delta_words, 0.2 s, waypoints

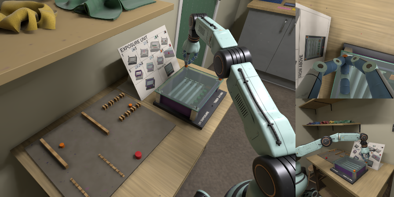R 241 559 967, -3 98 17, 58 16 -80, 0, tips 0 -7 148, 8 5 148, -6 4 148. Base. Camera 690, 1 66 75, 100 -2 0

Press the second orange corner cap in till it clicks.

Rt500505497i494496496m507496496 B500500500
